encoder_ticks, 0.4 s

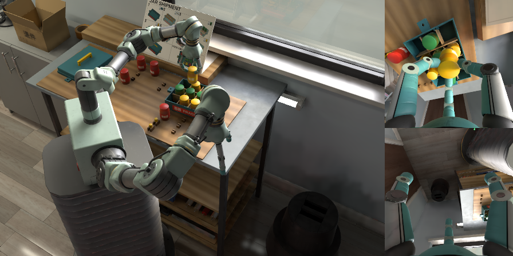R joints -24 132 57 96 -99 136 80, 377 -318 1274, 0 0 -100, 0 100 0, 142, tips 0 -82 147, 71 41 147, -71 41 147. L joints 97 51 -77 80 -143 141 26, 535 378 1071, -1 0 -100, 63 78 0, 37, tips 0 27 146, 24 -13 146, -22 -13 145. Torso joints 355. Base. Camera 37 -1173 2340, 21 66 -72, 95 -32 -2
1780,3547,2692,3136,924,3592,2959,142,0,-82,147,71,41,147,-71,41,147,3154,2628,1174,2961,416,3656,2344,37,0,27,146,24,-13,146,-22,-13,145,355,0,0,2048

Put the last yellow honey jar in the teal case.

1776,3540,2697,3149,925,3584,2973,142,0,-82,147,71,41,147,-71,41,147,3163,2510,1118,2810,477,3550,2382,22,0,8,137,0,2,132,-1,-1,134,360,0,0,2048
